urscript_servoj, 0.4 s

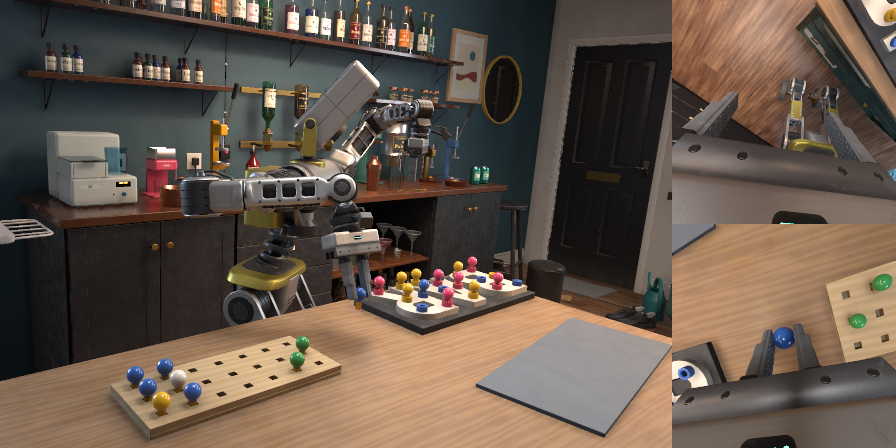R joints 75 102 -66 119 -101 84 55, 351 -493 124, 30 -23 -93, -59 -81 1, 25. L joints -16 126 48 115 -47 98 -132, 314 254 284, 0 0 -100, 0 -100 0, 110. Torso joints 371. Base. Camera 619 -1512 473, -30 93 -20, 95 31 6
servoj([1.3087, 1.7748, -1.1586, 2.0788, -1.7652, 1.4594, 0.9512]) # right
rq_move(197) # right
servoj([-0.2717, 2.1975, 0.8416, 2.0011, -0.8133, 1.7018, -2.3056]) # left
rq_move(0) # left
set_torso([0.371])
set_base([0.000, 0.000, 0.0000])

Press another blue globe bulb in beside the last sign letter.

servoj([1.2957, 1.5200, -1.0935, 2.1447, -1.8050, 1.5550, 1.0191]) # right
rq_move(218) # right
